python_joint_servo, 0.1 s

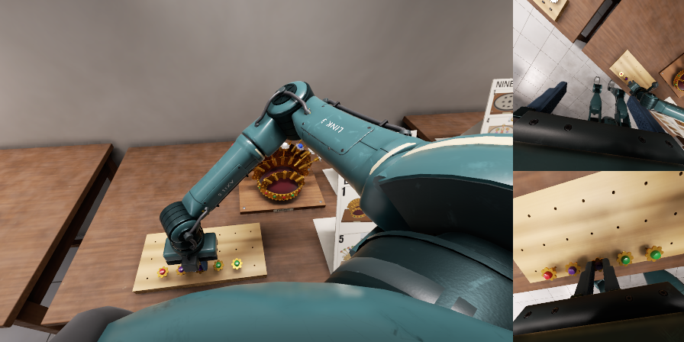R joints 81 19 -121 103 -107 59 -61, 355 -52 65, -1 2 -100, -48 -88 -1, 17. L joints 123 41 -97 92 -65 104 -128, 450 201 484, 0 0 -100, 0 -100 0, 110. Torso joints 457. Base. Head -36 46. Camera 95 -47 636, 57 -41 -72, -58 -81 0
right.servo_j([1.420, 0.331, -2.103, 1.799, -1.860, 1.031, -1.058])
right.gripper.move(0.017)
left.servo_j([2.142, 0.722, -1.693, 1.607, -1.131, 1.810, -2.229])
left.gripper.move(0.110)
torso.move(0.457)
base.move(0.000, 0.000, 0.000)
head.move(-0.623, 0.798)

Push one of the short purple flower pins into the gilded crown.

right.servo_j([1.418, 0.333, -2.104, 1.796, -1.855, 1.028, -1.068])
right.gripper.move(0.000)
left.servo_j([2.142, 0.722, -1.693, 1.606, -1.131, 1.810, -2.230])
head.move(-0.620, 0.796)
